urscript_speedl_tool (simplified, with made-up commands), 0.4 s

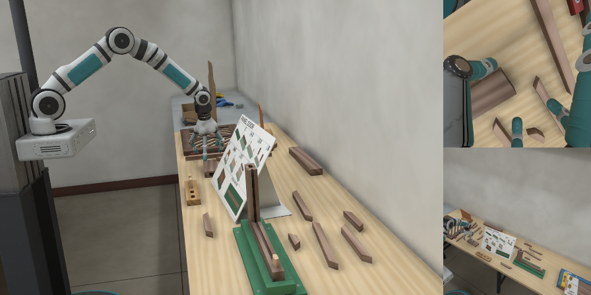R -104 562 2000, 2 98 22, 98 -6 20, 96, tips 0 -56 147, 112 -36 129, 33 46 147, -33 45 146, -110 -36 132. Base. Camera 644, -2 27 96, 100 8 0

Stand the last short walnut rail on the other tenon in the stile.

speedl(in_tool([-0.055, -0.005, -0.021, 0.10, -0.30, 0.19]), a=5)
rq_move(99)
set_thumb([0.000, 0.000, 0.000])
set_index([0.000, 0.000, 0.000])
set_middle([0.000, 0.000, 0.000])
set_ring([0.000, 0.000, 0.000])
set_little([0.000, 0.000, 0.000])
set_base([0.000, 0.000, 0.000])
